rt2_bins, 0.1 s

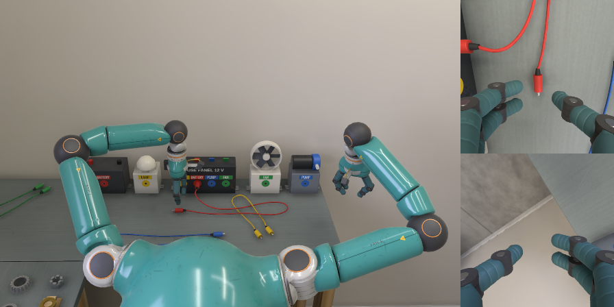R 471 -388 138, 28 -11 -95, 38 92 0, 32, tips 0 -25 145, 12 24 147, -12 24 146. L 451 157 68, 1 0 -100, -99 -13 -1, 32, tips 0 25 146, 12 -24 147, -12 -24 147. Base. Camera -678 -172 905, 86 12 -50, 15 -99 1

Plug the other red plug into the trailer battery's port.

0 128 128 128 128 128 128 190 128 128 128 128 128 128 128 128 128 128 128 126 128 128 130 191 128 127 128 128 129 128 128 129 128 128 128 128
